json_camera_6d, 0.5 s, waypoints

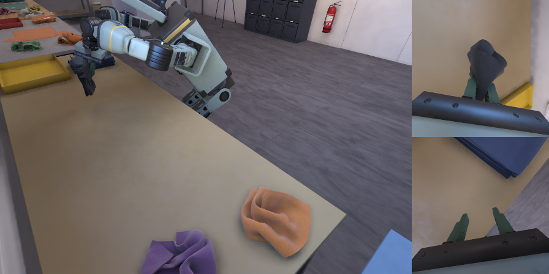R -608 -549 1508, -1 79 61, 12 -60 79, 54. L -539 -297 1076, -37 73 57, -93 -30 -23, 16. Base. Camera 626, 0 -79 -61
{"right": {"position": [-0.608, -0.549, 1.508], "rotation": [-0.992, -0.086, 0.091, 0.125, -0.604, 0.788], "gripper": 0.054}, "left": {"position": [-0.539, -0.297, 1.076], "rotation": [-0.001, 0.615, -0.789, -0.928, -0.295, -0.229], "gripper": 0.016}, "base": [0.000, 0.000, 0.000]}

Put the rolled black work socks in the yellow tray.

{"right": {"position": [-0.608, -0.549, 1.508], "rotation": [-0.992, -0.086, 0.091, 0.125, -0.603, 0.788], "gripper": 0.054}, "left": {"position": [-0.539, -0.297, 1.076], "rotation": [0.002, 0.615, -0.788, -0.927, -0.294, -0.231], "gripper": 0.011}, "base": [0.035, -0.090, 0.024]}
